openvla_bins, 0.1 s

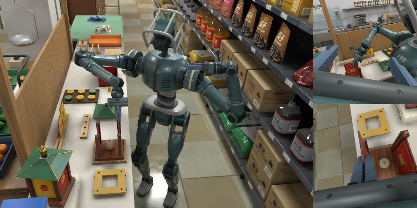R -210 86 1530, 6 99 -12, -99 4 -13, 3. L 172 -195 1415, -98 -9 19, 21 -23 95, 110. Base. Camera 1154, 4 -84 -55

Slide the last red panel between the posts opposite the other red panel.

128 137 134 128 128 128 0 128 128 128 128 128 128 255 128 128 128
